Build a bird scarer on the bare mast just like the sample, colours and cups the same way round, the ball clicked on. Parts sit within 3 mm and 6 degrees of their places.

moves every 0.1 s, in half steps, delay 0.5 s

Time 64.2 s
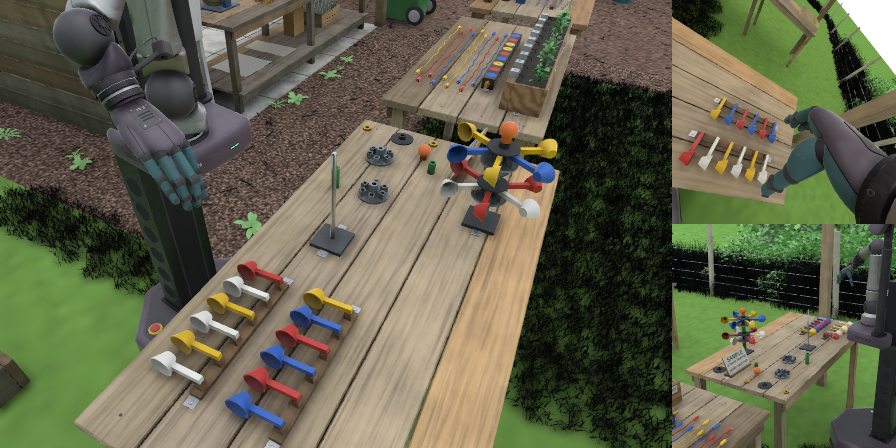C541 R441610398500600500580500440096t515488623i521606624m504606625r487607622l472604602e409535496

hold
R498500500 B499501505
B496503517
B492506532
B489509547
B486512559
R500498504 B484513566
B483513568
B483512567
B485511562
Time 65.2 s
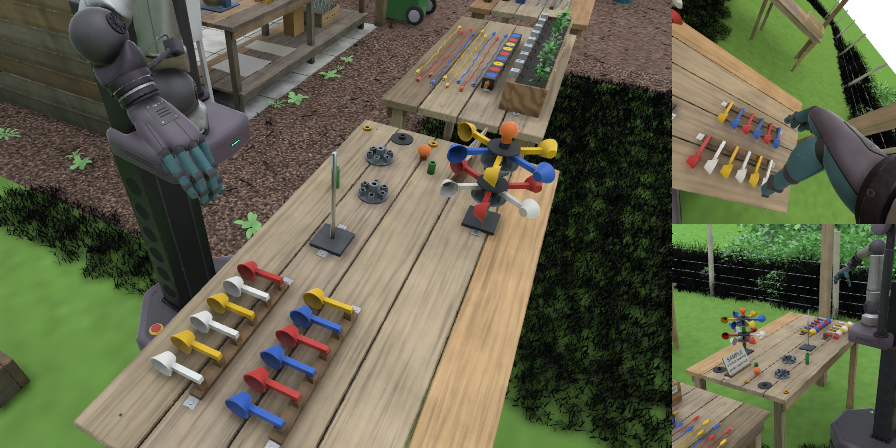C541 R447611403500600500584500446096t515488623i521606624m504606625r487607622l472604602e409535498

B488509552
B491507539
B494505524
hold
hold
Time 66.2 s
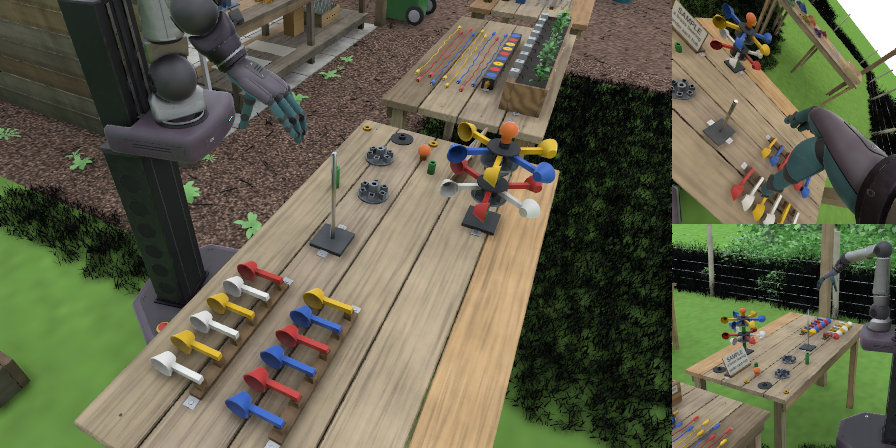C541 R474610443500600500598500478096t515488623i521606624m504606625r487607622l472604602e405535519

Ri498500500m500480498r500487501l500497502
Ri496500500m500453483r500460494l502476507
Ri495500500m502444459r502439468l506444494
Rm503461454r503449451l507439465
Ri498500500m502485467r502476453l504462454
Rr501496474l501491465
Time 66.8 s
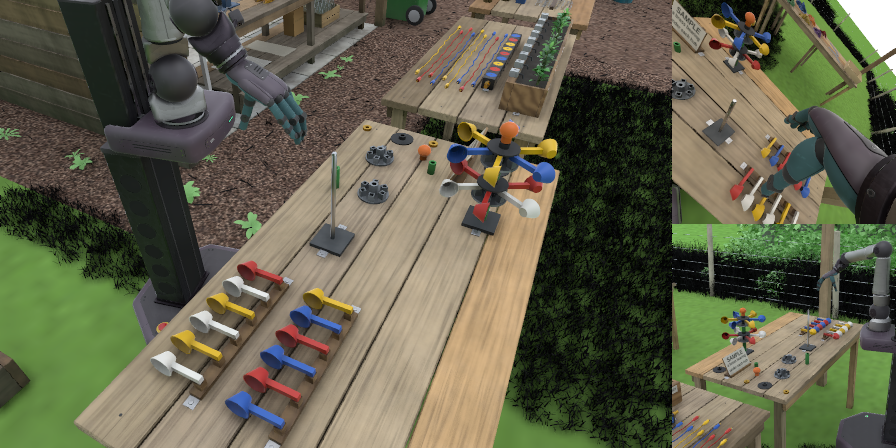C541 R474610442500600500598500478096t515488623i521606624m504604625r487606622l472604602e405535519

Rl500500488
Rt500502501i500498501l501501495
R502508510502498500500t500512501i500489501
R507520526506496498500
R514542551512492499500t500513501i500487497
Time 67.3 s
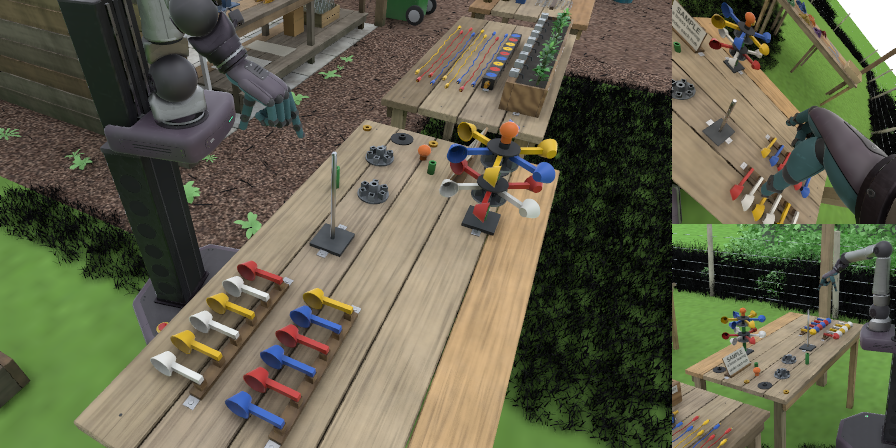C541 R474610442500600500598500478071t515488623i516604624m506544578r490540576l479537575e405535519

R521560573516488497500i500487488
R526576591522484495500t500503498i500486483
R529584602524480495500t500506493i501489486
R531590606526480497500t500510485i500497493
R533592606526480497500t500510484i500497499
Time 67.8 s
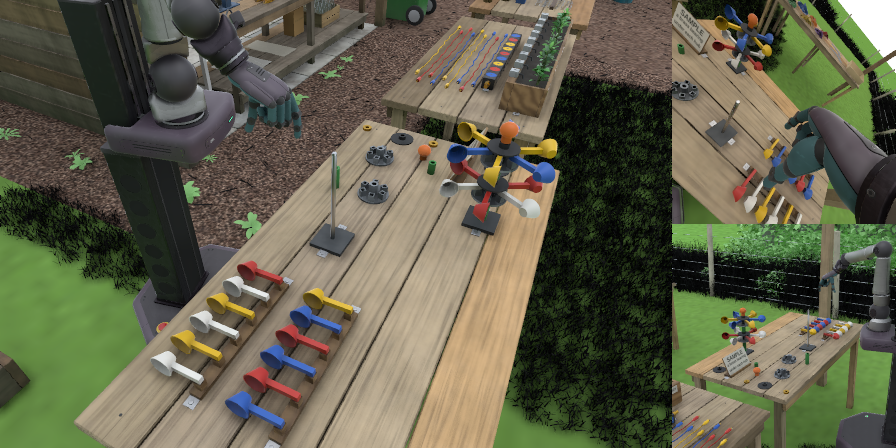C541 R475612445500600502598500479055t515499626i516594625m506544574r490540566l479539560e405535519

R533594606524482499500t500510488i500497500
R535594606524484499500t500503502i501494499m500500499r500500499l500500499
R537594606522484499500t500498502i500499500m500499500
R537594604520486499500t500503497i500498499m500500499
R539594604518486499500t501515492i502489496m500500498r500500498l500501498
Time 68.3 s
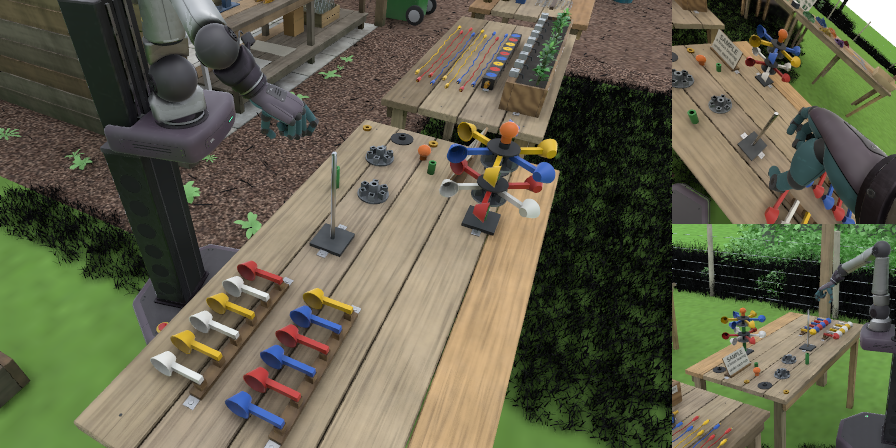C541 R481629464501598518600500491033t516512615i516577607m506544574r490540566l479539560e407535517

R539594604516488501500t502524489i503481491m500500497r500500497l501500497
R541594604516488501500t500499500i499504502m500500501r500500501l500500501
R541594604514490501500l500500502
R541594602512490501500l500500502
R541594602512492501500
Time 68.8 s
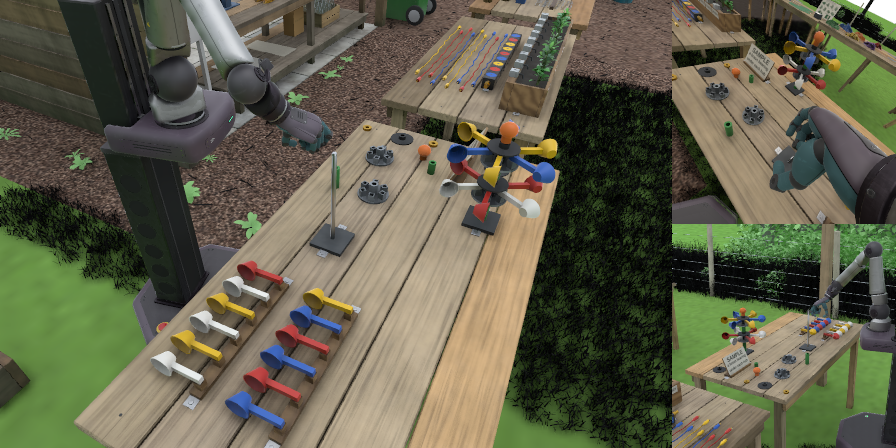C541 R489648486499594533600500503024t516518608i517572607m506543574r490540565l479539559e416537508

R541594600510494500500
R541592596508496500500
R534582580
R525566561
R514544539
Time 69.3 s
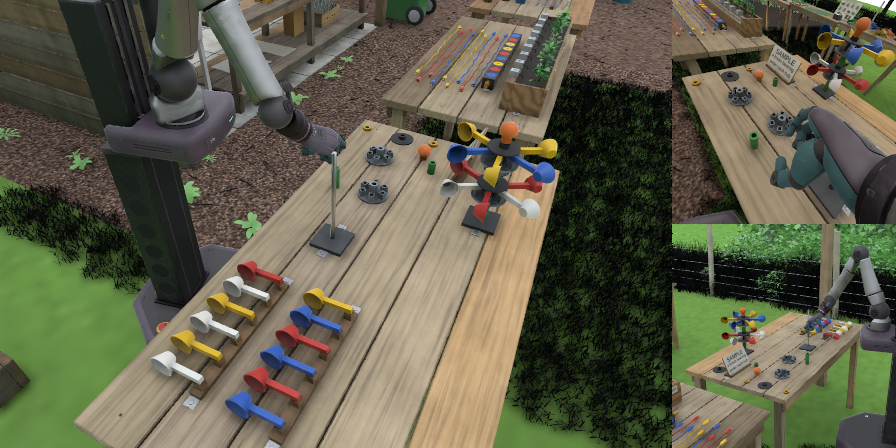C541 R498668508495590542599501511022t516521607i516573608m506544574r490540566l479539560e432544496

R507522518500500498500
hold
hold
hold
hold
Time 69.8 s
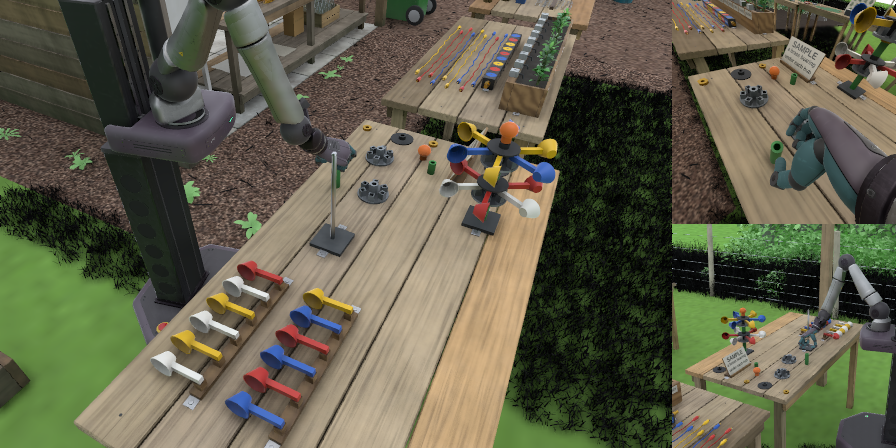C541 R505684524493588546599501514023t516521607i516574608m506544574r490540566l479539560e450558487

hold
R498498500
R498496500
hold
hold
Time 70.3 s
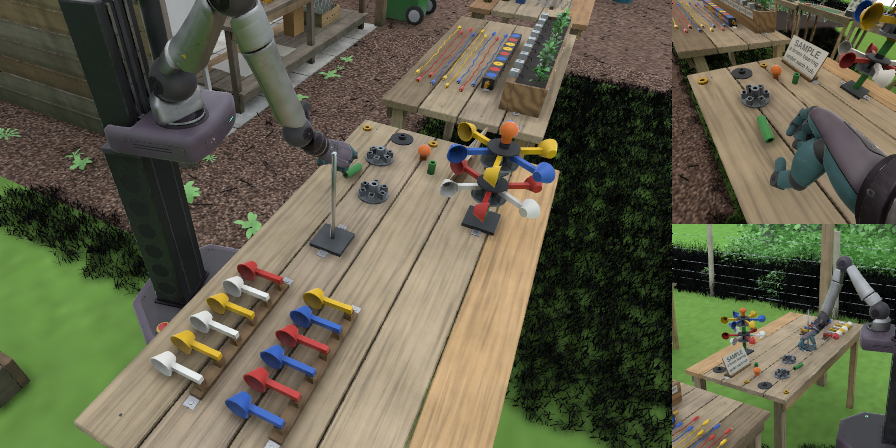C541 R506687527493588546599500514023t516521607i516574608m506544574r490540566l479539560e453560486

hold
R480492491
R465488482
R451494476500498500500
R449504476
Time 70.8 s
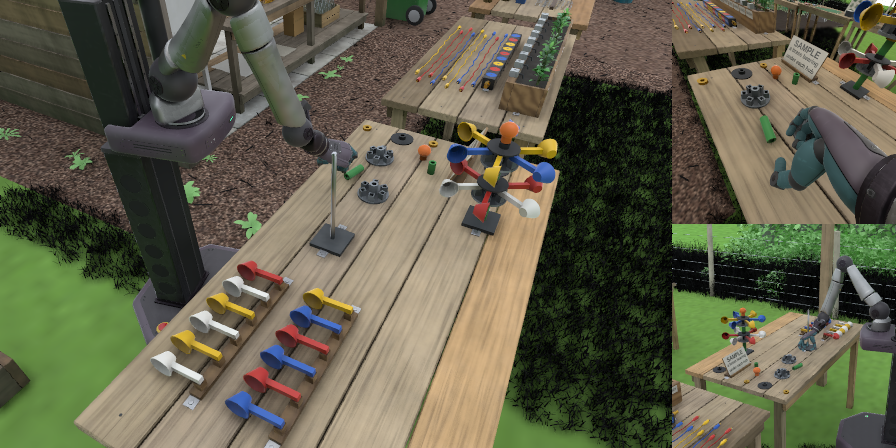C541 R506686527494588546599500514023t516521607i516574608m506544574r490540566l479539560e453560486

R463508482
hold
hold
hold
hold
R496496496502494500500
